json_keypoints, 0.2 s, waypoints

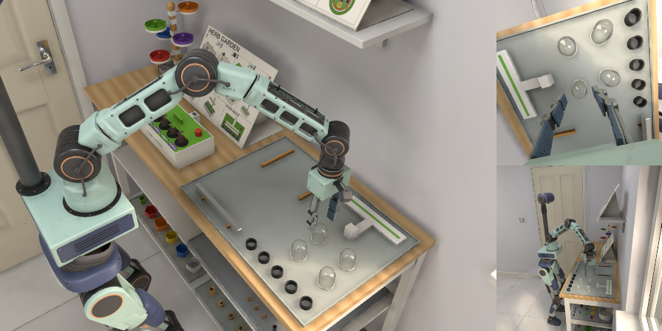R 517 -371 93, -1 0 -100, -100 0 1, 61. Base. Camera -151 -935 1058, 44 60 -67, 80 -60 0
{"arm": {"points": [518.4, -370.9, 212.9, 557.9, -370.7, 92.6, 477.0, -370.6, 93.2]}, "base": [0.0, 0.0, 0.000]}

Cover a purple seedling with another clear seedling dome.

{"arm": {"points": [517.8, -371.5, 175.1, 557.9, -371.3, 55.0, 476.9, -370.9, 55.3]}, "base": [-0.5, -0.1, 0.000]}
